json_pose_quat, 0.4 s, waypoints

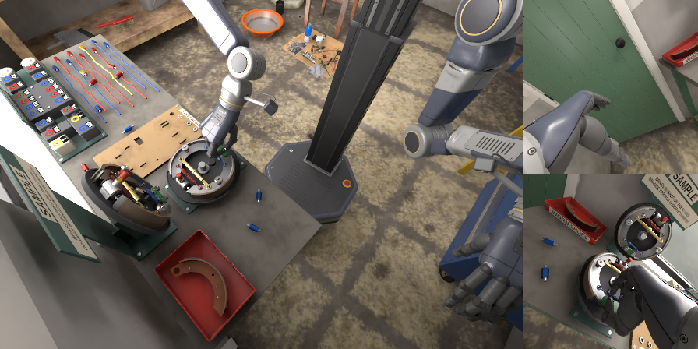R 446 -162 72, 0 0 -100, 99 -14 0, 5, tips 17 33 106, 18 60 108, 6 45 65, -10 42 58, -22 41 52. L 443 404 164, 29 0 -96, -96 0 -29, 96, tips 15 12 123, 21 -106 124, 4 -106 125, -13 -107 122, -28 -104 102. Base. Camera 700 138 640, -40 -27 -88, -59 81 2
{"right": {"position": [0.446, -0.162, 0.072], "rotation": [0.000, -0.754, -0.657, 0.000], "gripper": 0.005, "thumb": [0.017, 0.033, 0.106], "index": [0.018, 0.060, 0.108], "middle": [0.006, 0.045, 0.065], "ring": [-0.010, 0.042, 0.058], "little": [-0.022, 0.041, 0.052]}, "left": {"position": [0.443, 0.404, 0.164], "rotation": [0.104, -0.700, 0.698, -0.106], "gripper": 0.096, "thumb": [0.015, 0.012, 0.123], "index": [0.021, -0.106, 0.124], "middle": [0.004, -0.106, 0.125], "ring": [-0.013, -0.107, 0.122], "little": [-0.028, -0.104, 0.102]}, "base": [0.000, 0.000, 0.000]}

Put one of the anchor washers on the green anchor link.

{"right": {"position": [0.445, -0.162, 0.067], "gripper": 0.000, "thumb": [0.018, 0.035, 0.105], "index": [0.019, 0.056, 0.106], "ring": [-0.011, 0.042, 0.058], "little": [-0.021, 0.041, 0.052]}, "left": {"position": [0.443, 0.404, 0.163]}}
